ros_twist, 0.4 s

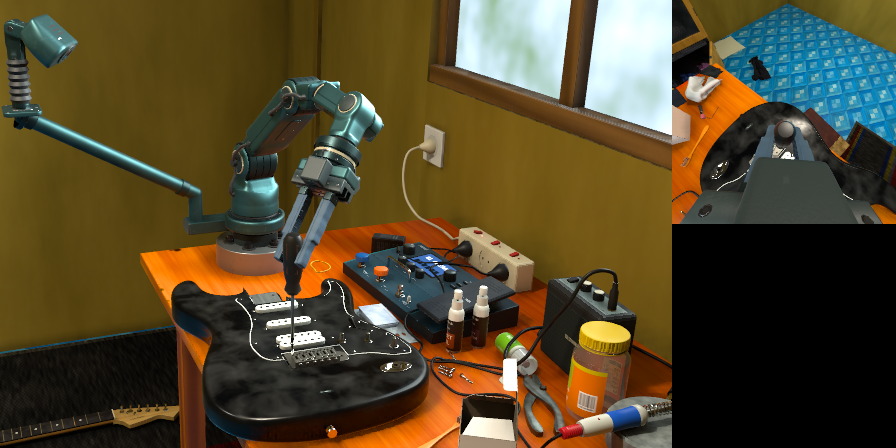R 457 -97 920, 38 -55 -75, -82 -57 0, 23. Camera 1474 -485 1359, -86 38 -34, 40 92 3

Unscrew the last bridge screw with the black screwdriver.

twist: {linear: {x: -0.005, y: 0.000, z: -0.002}, angular: {x: 0.01, y: 0.01, z: 1.07}}
gripper: {position: 0.000}
